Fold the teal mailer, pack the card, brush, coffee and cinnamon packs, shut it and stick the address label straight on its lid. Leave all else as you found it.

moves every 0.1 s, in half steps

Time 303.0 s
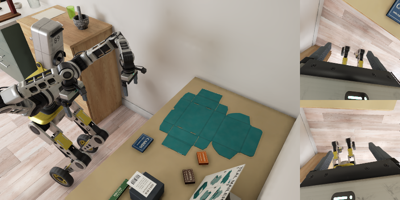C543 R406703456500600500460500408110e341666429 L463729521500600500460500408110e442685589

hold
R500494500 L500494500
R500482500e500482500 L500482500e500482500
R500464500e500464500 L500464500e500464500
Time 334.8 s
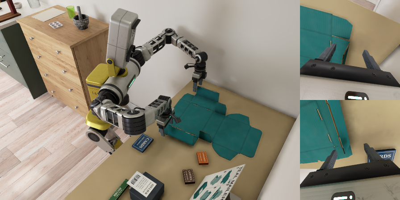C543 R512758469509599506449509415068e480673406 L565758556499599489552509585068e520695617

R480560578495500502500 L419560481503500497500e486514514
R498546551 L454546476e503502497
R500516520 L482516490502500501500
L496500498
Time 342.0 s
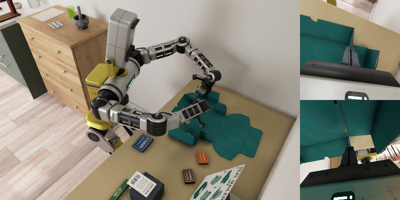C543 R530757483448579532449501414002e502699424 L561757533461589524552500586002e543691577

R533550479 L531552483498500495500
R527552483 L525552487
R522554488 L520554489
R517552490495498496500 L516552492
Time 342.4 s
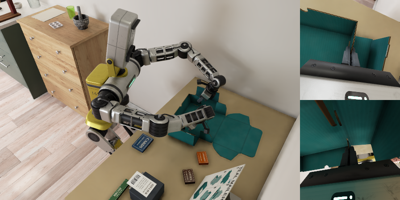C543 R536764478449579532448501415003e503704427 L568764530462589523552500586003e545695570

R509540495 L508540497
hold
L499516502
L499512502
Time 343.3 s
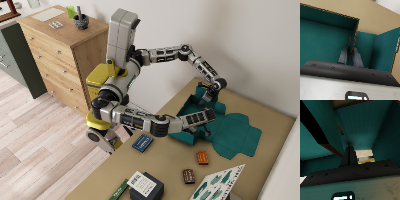C543 R538768478449580531448500415002e504706429 L569768529461589523551500586029e545698568

hold
L502490496
L517450490498500499500
L528412484494504498500
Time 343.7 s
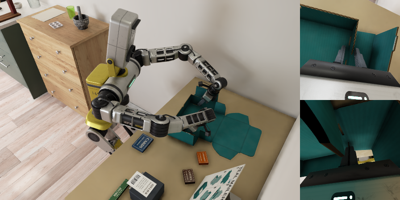C543 R538768478449580531448500414002e504705428 L570764528462590523551500586028e545696568

L525418487482528492500
L513448495469554487510e489460541
L504474502460576481500
L498486504459590479515
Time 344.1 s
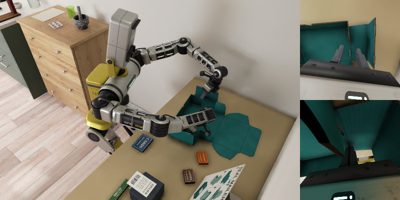C543 R538768478449580531448500415002e504706428 L574751527477596515579509561038e543688575

L498490506463596474500
L498490506469598470513
L496490505478600465500
L494492504483596463513e470504568
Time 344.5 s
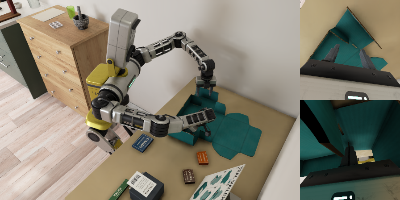C543 R538768478449580531448500414002e504706428 L573749528505600499600495492064e537688592

L495504502490578468500e472506556
L497516503496556474506
L499526502499530487500
L499528502
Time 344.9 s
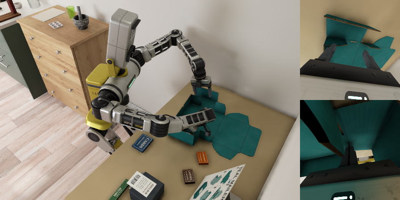C543 R538768478449580531448500415002e504705428 L572751528521597488584476451083e533690601

R500508500500500500500 L500520500500500500500
R501504498500500500526
hold
R502502501502500501500
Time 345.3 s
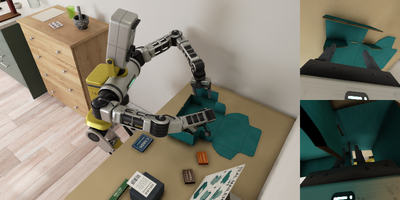C543 R538768477449580531448500415028e504706428 L572752529521597488584476451083e533691601

hold
R504492500500500500500
R524456488498498499500
R548420474494498493500
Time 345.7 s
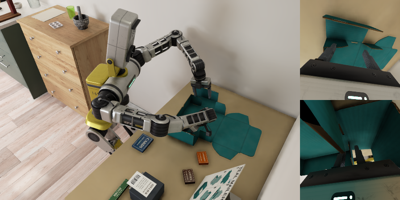C543 R540764476449580531448500414028e504704430 L572752528521597488584476450083e533691601

R563418463487498479500e504440521
R570436458478498465500e499434513
R576454452470498453500e489436500
R576468447468500448503e484444487
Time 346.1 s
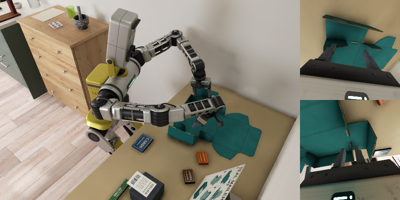C543 R554749468469593518450500414028e504691433 L572752528521597488584476451083e533691601

R571498445476500458500e491474490
R559522451486500472500e499502497
R536524470492500488500e504510506
hold
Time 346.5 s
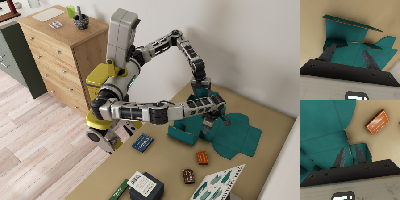C543 R566751458491599505449500414031e503689432 L572752528521597488584476450083e533691601

hold
hold
hold
hold
R499516502502500501500
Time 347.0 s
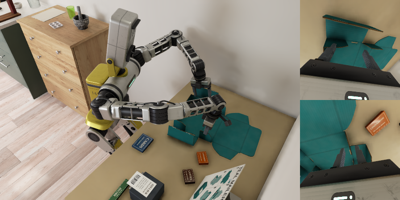C543 R566751458491599505449500414031e503689432 L572752528521597488584476450083e533691601

R497534503503500503497
R496542505502500505500
R497538507
R502524512501500503500
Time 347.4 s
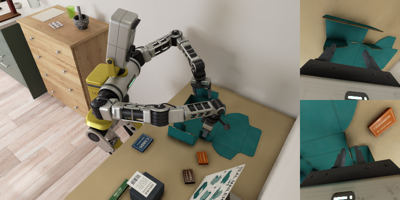C543 R566758459489599507449500414028e504693432 L572752528521597488584476450083e533691601

R507508514502500501472
R506500511
hold
hold
